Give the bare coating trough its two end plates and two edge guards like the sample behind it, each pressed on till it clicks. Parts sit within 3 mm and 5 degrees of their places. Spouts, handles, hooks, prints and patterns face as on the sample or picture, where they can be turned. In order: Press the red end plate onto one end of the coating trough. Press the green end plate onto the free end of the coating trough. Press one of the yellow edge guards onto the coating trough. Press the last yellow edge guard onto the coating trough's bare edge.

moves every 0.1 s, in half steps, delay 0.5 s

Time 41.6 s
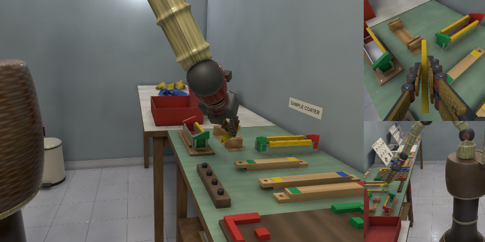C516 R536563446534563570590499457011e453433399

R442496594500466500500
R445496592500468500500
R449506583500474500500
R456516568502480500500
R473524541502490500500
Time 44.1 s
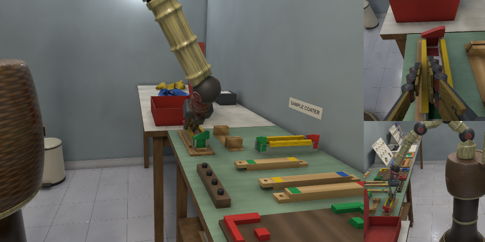C516 R508577494486563576598499519011e459448426

R500504500
R498500500
R498498500
R498494502498500500500
hold
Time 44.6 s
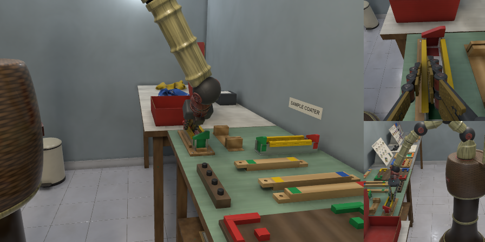C516 R508578494486563576598499519011e459449426

hold
hold
hold
hold
R498482500
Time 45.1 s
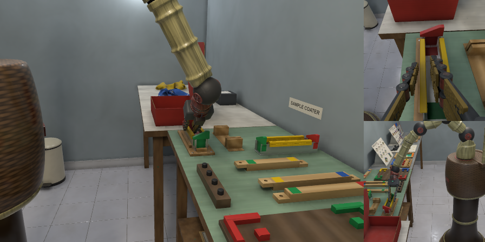C516 R509578494486564576598500518026e459448426

R498464498500500500540
R500440492500500500540e489468494
R498428483500500500540
R504422464500500500540
R508428446500498500540
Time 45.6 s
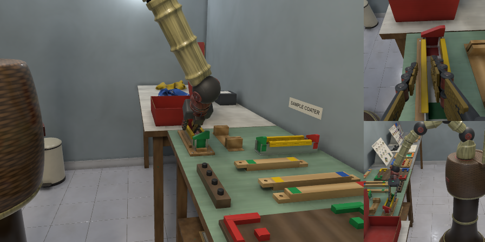C516 R508578494486564576598500518026e459447426

R511438439500498500537
R509450443
R506464454
R503474470
R499486487
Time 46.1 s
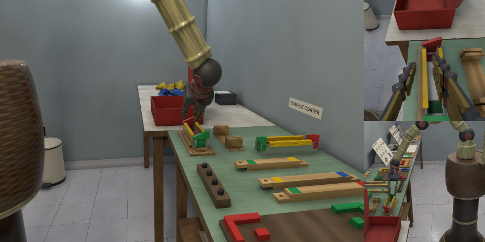C516 R508564491487564576598499518038e455436423

R498492498
hold
hold
hold
hold
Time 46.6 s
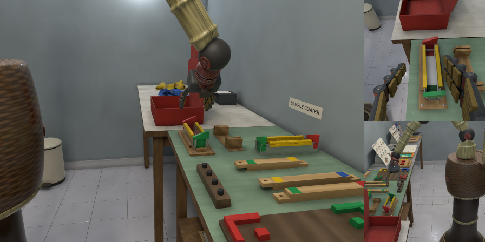C516 R511552477486564575598499518075e454427415

hold
hold
hold
hold
hold
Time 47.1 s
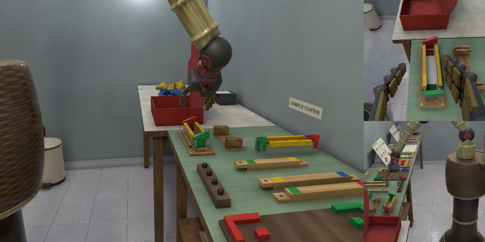C516 R511552477486564575598499519075e454426414

hold
hold
hold
hold
hold
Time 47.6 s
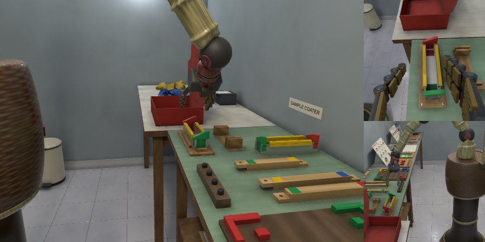C516 R511552477486564575598499519075e454426414

done
